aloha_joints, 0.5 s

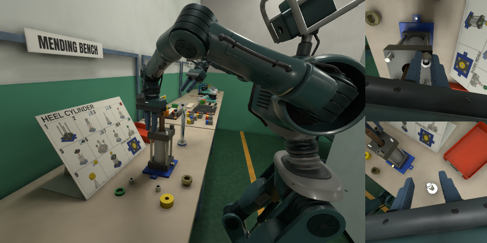R joints 103 75 -85 119 -79 64 1, 458 -232 317, 45 45 -77, 71 -70 0, 46. L joints 114 12 -126 77 -58 69 129, 523 64 192, 0 0 -100, 98 -22 0, 17. Torso joints 406. Base. Camera 255 674 430, 22 -93 -30, -97 -24 5
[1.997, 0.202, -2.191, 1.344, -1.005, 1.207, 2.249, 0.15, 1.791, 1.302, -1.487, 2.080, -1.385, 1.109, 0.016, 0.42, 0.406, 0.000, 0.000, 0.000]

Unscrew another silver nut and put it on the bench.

[2.006, 0.190, -2.207, 1.344, -0.994, 1.199, 2.360, 0.29, 1.791, 1.302, -1.487, 2.080, -1.385, 1.109, 0.016, 0.42, 0.406, 0.000, 0.000, 0.000]
